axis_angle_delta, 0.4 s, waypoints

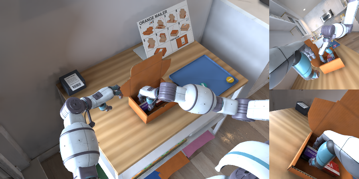R 675 43 853, 1 0 -100, 100 -1 1, 39, tips 22 25 153, 30 85 155, 6 85 155. L 706 232 1004, 8 -49 -87, -12 86 -50, 55, tips 21 -21 153, 30 -95 155, 6 -96 154. Base. Camera 102 579 1996, 48 -38 -79, -61 -80 1

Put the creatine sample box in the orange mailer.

right position: -0.1 0.0 -0.6; rotation: -0.28 -0.19 0.94 0.7; gripper: 2.5; thumb: 0.2 2.1 -0.4; index: -0.1 -1.3 -0.3; middle: -0.1 -0.6 -0.1
left position: 0.0 0.2 0.0; rotation: 0.47 0.88 0.06 0.4; gripper: 5.5; thumb: 0.0 0.0 0.0; index: 0.0 -0.1 0.0; middle: 0.0 -0.1 0.0
base: 0.0 0.0 0.0
